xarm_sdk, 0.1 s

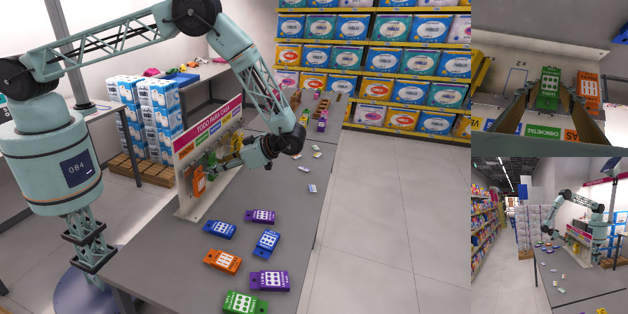R 622 243 1009, -85 1 -52, 0 -100 -1, 55. Base. Camera 1067 -562 1574, -36 79 -50, 91 41 -1
arm.set_servo_cartesian([622.0, 243.0, 1009.0, -178.4, 58.7, 1.2])
arm.set_gripper_position(264)
base.move(0.0, 0.0, 0.0)

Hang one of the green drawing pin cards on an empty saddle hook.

arm.set_servo_cartesian([622.8, 242.5, 1008.9, -178.4, 58.7, 1.2])
arm.set_gripper_position(357)
